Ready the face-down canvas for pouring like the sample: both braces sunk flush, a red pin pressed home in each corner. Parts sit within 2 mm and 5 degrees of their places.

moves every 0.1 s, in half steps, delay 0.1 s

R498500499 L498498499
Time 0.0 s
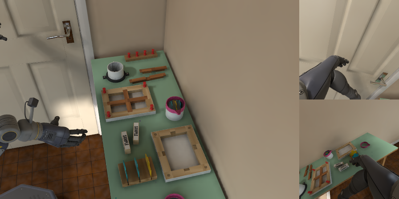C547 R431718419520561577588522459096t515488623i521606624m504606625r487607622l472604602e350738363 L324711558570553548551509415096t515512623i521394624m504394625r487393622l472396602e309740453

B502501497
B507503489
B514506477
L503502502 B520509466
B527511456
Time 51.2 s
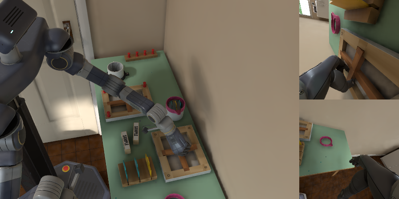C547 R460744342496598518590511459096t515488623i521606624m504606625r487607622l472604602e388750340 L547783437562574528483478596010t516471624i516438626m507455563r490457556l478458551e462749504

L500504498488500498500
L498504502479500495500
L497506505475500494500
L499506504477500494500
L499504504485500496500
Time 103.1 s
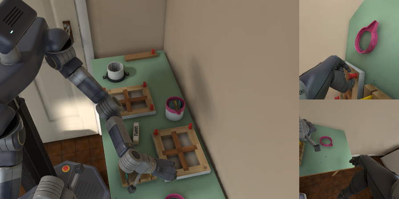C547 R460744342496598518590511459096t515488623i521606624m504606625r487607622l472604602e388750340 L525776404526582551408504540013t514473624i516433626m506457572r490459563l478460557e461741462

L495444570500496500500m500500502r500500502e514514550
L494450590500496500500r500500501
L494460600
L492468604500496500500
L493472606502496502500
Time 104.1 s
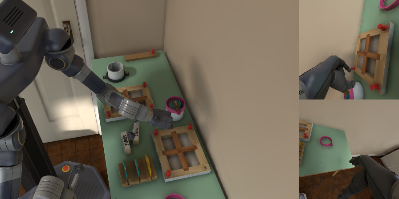C547 R460744342496598518590511459096t515488623i521606624m504606625r487607622l472604602e388750340 L522758454522583552406504534015t515475625i515432626m506457574r490460566l479461559e456755494

L493492608502496500500
L493494608502496500500
L493494608
L493496608500496502500
L493498608
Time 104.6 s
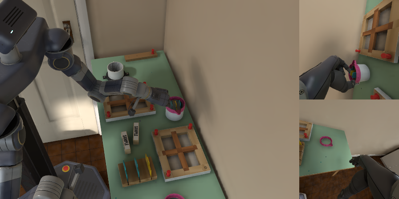C547 R460744342496598518590511459096t515488623i521606624m504606625r487607622l472604602e388750340 L520756484520583553405503532015t515475625i515432626m506457574r490460566l479461559e443761506

L493498608500496500500e459510525
L493500608502496500500
L493500608502496500500
L491502607500496500500
L491502607500496500500
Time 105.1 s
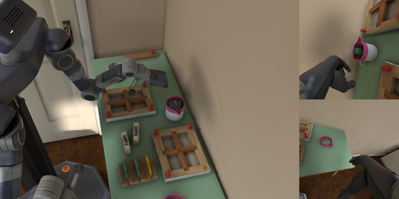C547 R460744342496598518590511459096t515488623i521606624m504606625r487607622l472604602e388750340 L519756517518582554404502528015t515475625i515432626m506457574r490460566l479461559e430765512

L493504608
L493506608500496502500
L493506608
L493508606500496500500e492492528
L491508607
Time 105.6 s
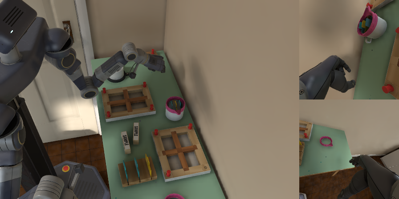C547 R460744342496598518590511459096t515488623i521606624m504606625r487607622l472604602e388750340 L517757544515583554403501525015t515475625i515432626m506457574r490460566l479461559e428764516

L491510607500496500500
L493510606
L493512606502498500500
L493514606502496500500
L491516607500496500500
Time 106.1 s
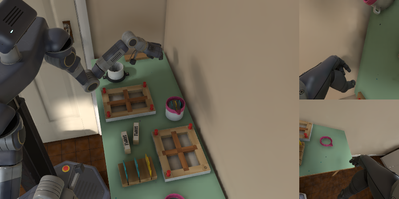C547 R460744342496598517590511459096t515488623i521606624m504606625r487607622l472604602e388750340 L515761576513583555402501522015t515475625i515432626m506457574r490460566l479461559e428760526

L490518605500496500500
L492520603
L492524601502498500500e505472542
L491528597502496500500e505470542
L492532580500496500500
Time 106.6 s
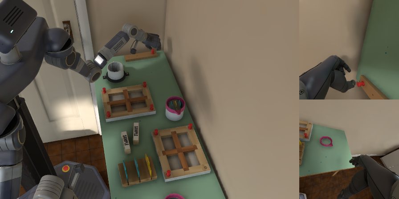C547 R460744342496598517590511459096t515488623i521606624m504606625r487607622l472604602e388750340 L513767602511583555402500519015t515475625i515432626m506457574r490460566l479461559e429754535

L496532549
L498526523
L499514506
hold
hold
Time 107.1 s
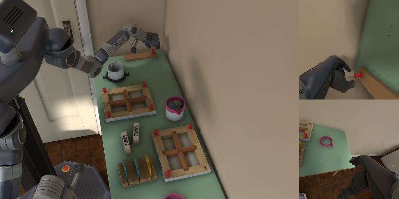C547 R460744342496598517590511459096t515488623i521606624m504606625r487607622l472604602e388750340 L513774612511583555402501518015t515475625i515432626m506457574r490460566l479461559e430750539

L498498498
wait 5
L497498496
hold
hold
L498498498
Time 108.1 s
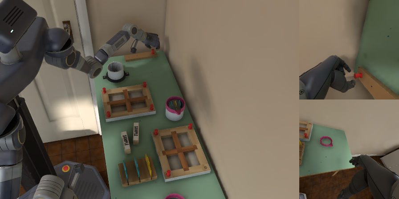C547 R460744342496598517590511459096t515488623i521606624m504606625r487607622l472604602e388750340 L513774612511583555402501518015t515475625i515432626m506457574r490460566l479461559e430751539

hold
L498500498
L496510501
L496524501502500502500
L496532501
L498530498
L498520498
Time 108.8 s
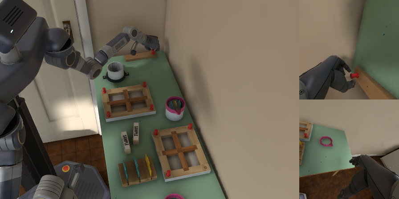C547 R460744342496598517590511459096t515488623i521606624m504606625r487607622l472604602e388750340 L512779612510582556402499518015t515475625i515432626m506457574r490460566l479461559e430752538

hold
hold
Lt500495500i500504500
Lt500493500i500506500
Lt500493500i500506500
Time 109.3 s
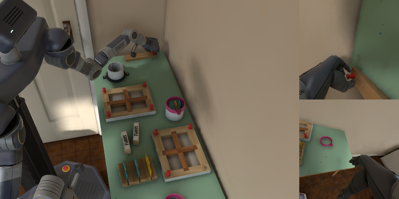C547 R460744342496598517590511459096t515488623i521606624m504606625r487607622l472604602e388750340 L512781612510582556402500518012t515472625i515434626m506457574r490460566l479461559e430752537

Lt500494500i500507500
Lt500494500i501507500
Lt500494500i501507500
Lt500497499i500503499
Lt501493497i501507497m500500499r500500499l500500499
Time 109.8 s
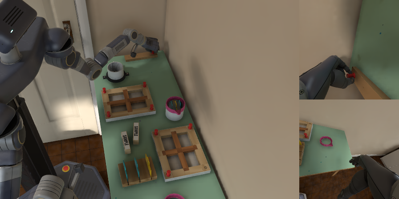C547 R460744342496598517590511459096t515488623i521606624m504606625r487607622l472604602e388750340 L512781612510582556402500518002t515466626i516441627m506457574r490460566l479461559e430752537

Lt501488496i502511496m500500497r500500497l500500498
Lt501487495i502513495l501500497
L498496500t501487496m500500497r500500497
L498480498m500500497r500500497l501499497
L497460496i502512496m500500497
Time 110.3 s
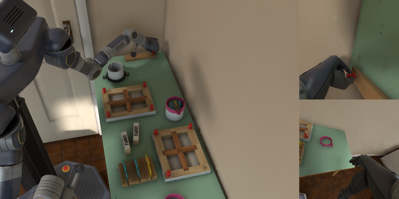C547 R460744342496598517590511459096t515488623i521606624m504606625r487607622l472604602e388750340 L512780612510582556402500518001t515465624i516442625m507457570r490460562l479461556e430752537

L503446479500502500500m500500497r500500497l500500498
L511442454500508500500m500500497r500499497l500500498
L519444426500512498500
L520450412500512498500t502488496m500500497r500499497l500499498
L523456405500514500500
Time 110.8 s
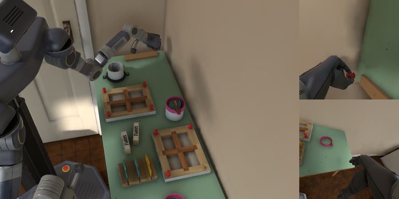C547 R460744342496598517590511459096t515488623i521606624m504606625r487607622l472604602e388750340 L516767600514582555403500524001t515465624i516442626m507456567r490459558l479460553e430753536

L525462401498514500500m500500497r500499498
L525468399498514500500m500499498l500499499
L523474399500512500500e506508485
L525476399500512500500
L527480399498514500500
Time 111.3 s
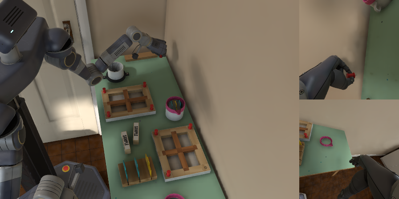C547 R460744342496598517590511459096t515488623i521606624m504606625r487607622l472604602e388750340 L523757572521582553407500536001t515465624i516442626m507455563r490458556l478459551e431756531

L527482399498514500500
L524484397500514500500
L524486397500514498500
L524488397498514498500
L526490397500514500500
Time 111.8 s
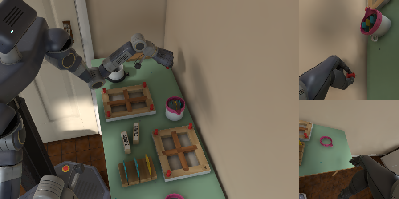C547 R460744342496598517590511459096t515488623i521606624m504606625r487607622l472604602e388750340 L531753543528582550412501548001t515465624i516442626m507455563r490458556l478459551e436758526

L526492397500514500500
L526492397498514500500e527492490
L525494399498512500500e529490489
L525496399500512498500e532490485
L526498397500514498500
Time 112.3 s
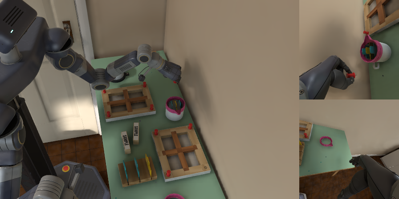C547 R460744342496598517590511459096t515488623i521606624m504606625r487607622l472604602e388750340 L539752514534583545419501559001t515465624i516442626m507455563r490458556l478459551e443756522

L526500397500514500500
L526500397500514500500
L527502399498514498500
L525504399498514498500
L525506399500514498500
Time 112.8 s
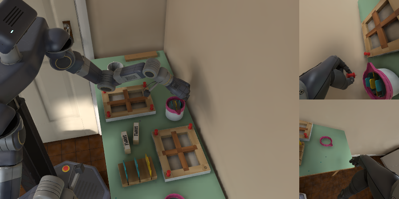C547 R460744342496598517590511459096t515488623i521606624m504606625r487607622l472604602e388750340 L547752485540583540428501569001t515465624i516442626m507455563r490458556l478459551e453753516

L527506399500514498500
L525510399500514500500
L525510399498514500500
L525512399498514498500e536474462
L525516399498514498500
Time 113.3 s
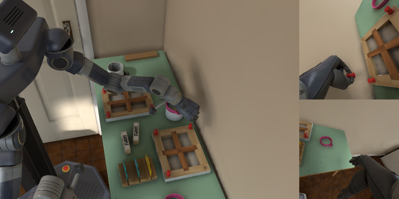C547 R460744342496598517590511459096t515488623i521606624m504606625r487607622l472604602e388750340 L555755456544583535437501578001t515465624i516442626m507455563r490458556l478459551e463747506

L525520401500514498500
L525524403500514498500
L525530405498514498500
L523534405498514498500
L523542413500512498500
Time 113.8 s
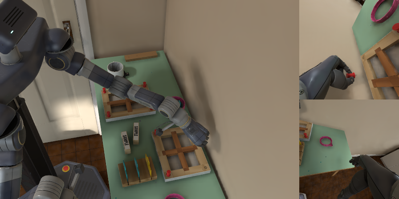C547 R460744342496598517590511459096t515488623i521606624m504606625r487607622l472604602e388750340 L563763426549583528449502586001t515465624i516442626m507455563r490458556l478459551e473738488

L520550424500512498500
L514548447498510500500
L506540475498506500500
L501526494
L498512502
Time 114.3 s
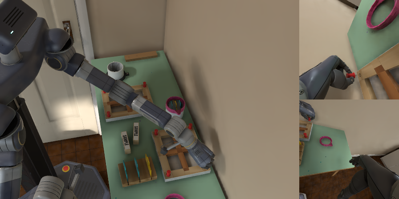C547 R460745342496598518590511459096t515488623i521606624m504606625r487607622l472604602e388750340 L566774412551583525455501589001t515465624i516442626m507455563r490458556l478459551e474733478

hold
hold
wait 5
L499498504
L499498506
hold
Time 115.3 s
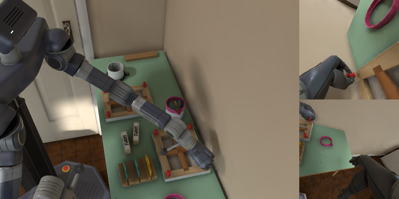C547 R460744342496598518590511459096t515488623i521606624m504606625r487607622l472604602e388750340 L566775413551582524455502589001t515465624i516442626m507455563r490458556l478459551e473734478

hold
hold
L494500503497500496500
L492502503495500497500
L495504505
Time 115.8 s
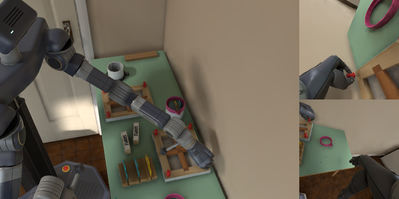C547 R460745342496598518590511459096t515488623i521606624m504606625r487607622l472604602e388750340 L566776413552582523455504589001t515465624i516442626m507455563r490458556l478459551e473735479

L499504504
L500506502500500498500
L500504500
L498506502
L496504503
